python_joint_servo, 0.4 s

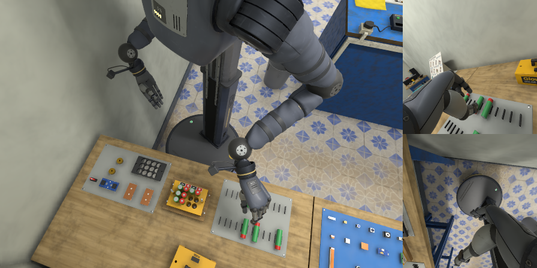R joints -45 9 0 122 39 -75 95, 175 -113 71, 9 92 -37, -8 -36 -93, 96, tips 15 -12 123, 21 106 124, 4 106 125, -13 107 122, -28 104 102. L joints -42 27 -2 118 132 69 -69, 277 454 108, 33 33 -89, -30 -86 -42, 14, tips 16 -27 124, 15 -67 125, 7 -43 74, -10 -41 66, -21 -39 60. Torso joints 875. Base. Camera 424 392 847, -31 -30 -90, -68 73 -1
right.servo_j([-0.783, 0.164, -0.007, 2.130, 0.678, -1.303, 1.652])
right.gripper.move(0.096)
right.move_thumb(0.015, -0.012, 0.123)
right.move_index(0.021, 0.106, 0.124)
right.move_middle(0.004, 0.106, 0.125)
right.move_ring(-0.013, 0.107, 0.122)
right.move_little(-0.028, 0.104, 0.102)
left.servo_j([-0.741, 0.463, -0.030, 2.056, 2.299, 1.202, -1.203])
left.gripper.move(0.014)
left.move_thumb(0.016, -0.027, 0.124)
left.move_index(0.015, -0.067, 0.125)
left.move_middle(0.007, -0.043, 0.074)
left.move_ring(-0.010, -0.041, 0.066)
left.move_little(-0.021, -0.039, 0.060)
torso.move(0.875)
base.move(0.000, 0.000, 0.000)

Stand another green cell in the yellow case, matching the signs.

left.servo_j([-0.785, 0.378, 0.202, 1.931, 2.425, 1.035, -0.803])
left.move_middle(0.007, -0.044, 0.074)
left.move_ring(-0.010, -0.040, 0.065)
